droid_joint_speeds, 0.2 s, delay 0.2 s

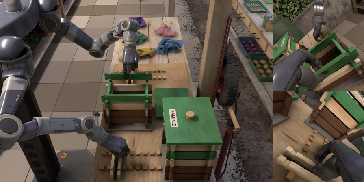R joints 76 77 -126 103 23 -34 68, 456 -309 74, 4 0 -100, 100 2 4, 15, tips 15 32 124, 24 62 125, 6 62 126, -10 40 66, -21 39 59. L joints 16 50 -34 85 67 -103 -49, 481 48 262, 1 -3 -100, 0 100 -3, 8, tips 15 -36 124, 23 -60 125, 6 -59 125, -10 -43 56, -22 -42 51. Torso joints 721. Base. Camera 597 -1029 1025, -5 77 -63, 100 4 -3

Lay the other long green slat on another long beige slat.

[0.00, 0.00, 0.00, -0.01, 0.00, 0.01, 0.00, 0.84, 0.000, 0.000, 0.000, 0.000, 0.000, 0.000, 0.000, 0.000, 0.000, 0.000, 0.000, 0.000, 0.000, 0.000, 0.000, 0.03, -0.11, -0.02, 0.00, -0.03, 0.07, -0.13, 1.00, 0.000, 0.000, 0.000, 0.000, 0.000, 0.000, 0.000, 0.000, 0.000, 0.000, 0.000, 0.000, 0.000, 0.000, 0.000, 0.000, 0.000, 0.000, 0.00]
